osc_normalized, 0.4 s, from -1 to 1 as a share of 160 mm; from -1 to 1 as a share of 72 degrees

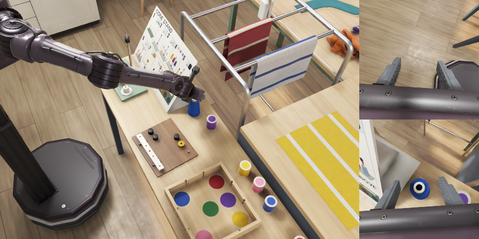R 595 -491 138, 55 22 -81, 37 -93 0, 68. L 228 477 133, 42 0 -91, 0 -100 0, 64. Base. Camera -126 -1197 1327, 39 44 -81, 74 -67 0

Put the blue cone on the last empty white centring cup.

[0.005, 0.011, -0.259, 0.004, 0.006, 0.000, -0.24, 0.000, 0.000, 0.000, 0.000, 0.000, 0.000, -0.17, 0.000, 0.000, 0.000]
